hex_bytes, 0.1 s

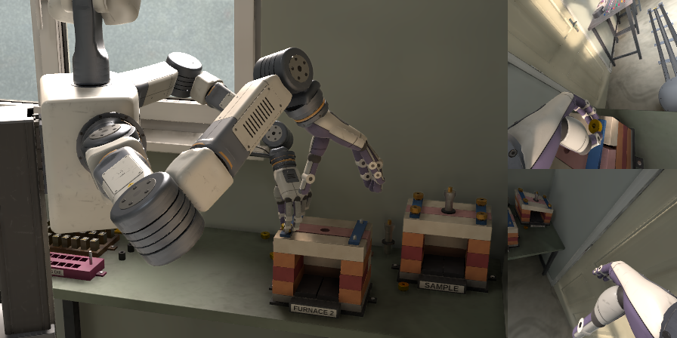R 143 405 1204, 0 100 0, 96 0 27, 96, tips 15 -12 123, 21 106 124, 4 106 125, -13 107 122, -28 104 102. L 85 689 1742, 0 100 1, -36 -1 93, 21, tips 15 -28 124, 23 -64 125, 6 -64 125, -10 -42 56, -22 -42 51. Base. Camera 896, 0 30 95, 100 0 0

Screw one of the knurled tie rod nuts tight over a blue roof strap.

8008008008008008000008008008008008008008008008008008008008008008007FB7F98007FB800A72F07800800800800800800800800800800800800800800800800800800
